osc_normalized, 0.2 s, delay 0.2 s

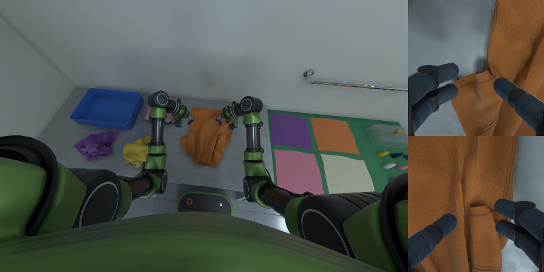R 543 -79 96, 9 5 -100, -20 -98 -7, 37, tips 0 -28 145, 12 26 147, -12 27 146. L 530 159 97, 8 -5 -100, 13 -99 7, 34, tips 0 26 145, 12 -25 147, -12 -25 147. Base. Head 5 62. Camera 98 6 784, 46 4 -88, 9 -100 0

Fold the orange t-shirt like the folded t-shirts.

[-0.059, 0.018, -0.081, -0.029, 0.041, 0.029, 0.39, 0.000, 0.000, 0.000, 0.000, 0.000, 0.000, 0.000, 0.000, 0.000, -0.062, -0.040, -0.075, 0.011, 0.032, 0.036, 0.45, 0.000, 0.000, 0.000, 0.000, 0.000, 0.000, 0.000, 0.000, 0.000, 0.000, 0.000, 0.000, 0.000, 0.000]
